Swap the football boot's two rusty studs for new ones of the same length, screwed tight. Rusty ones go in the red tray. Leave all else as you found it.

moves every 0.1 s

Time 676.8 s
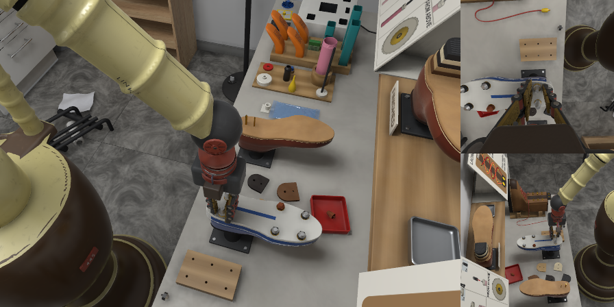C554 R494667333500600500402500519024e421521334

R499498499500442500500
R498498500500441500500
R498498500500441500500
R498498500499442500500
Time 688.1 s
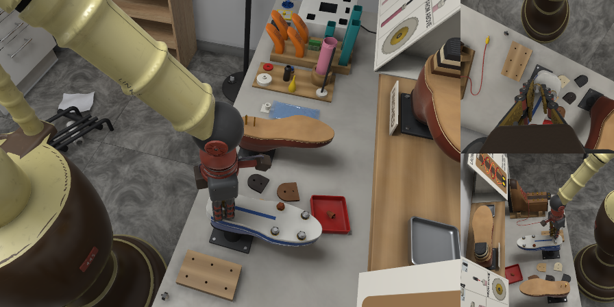C554 R494667333500600500483500598015e422521334

hold
hold
hold
hold
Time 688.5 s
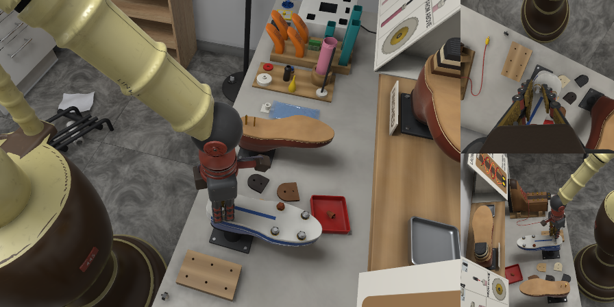C554 R494667333500600500483500598024e422521334

R499498500
hold
hold
hold
R499498500500478500500
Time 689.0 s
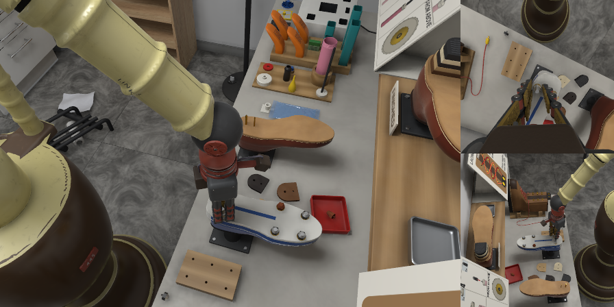C554 R494667333500600500481500598024e422521334

R499498500500455500500
R499498500500443500500
R499499499500443500500
R499499499500443500500
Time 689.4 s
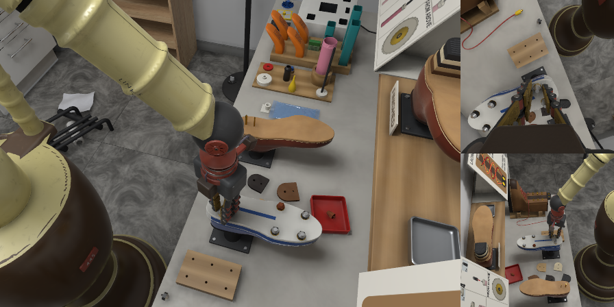C554 R494667333500600500418500557024e422521334

R498498499500442500500
R498498499500442500500
R498498500500443500500
R499499500500443500500
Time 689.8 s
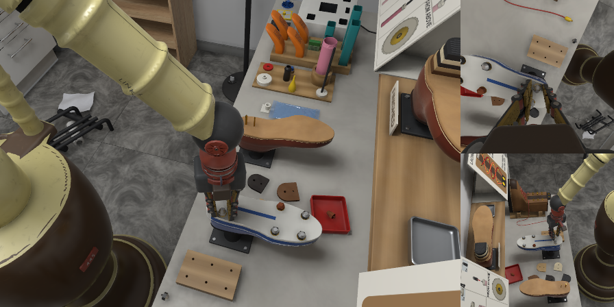C554 R494667334500600500402500481024e422521334

R499498500500443500500
R499498499500442500500
R499498499500442500500
R499499499500443500500
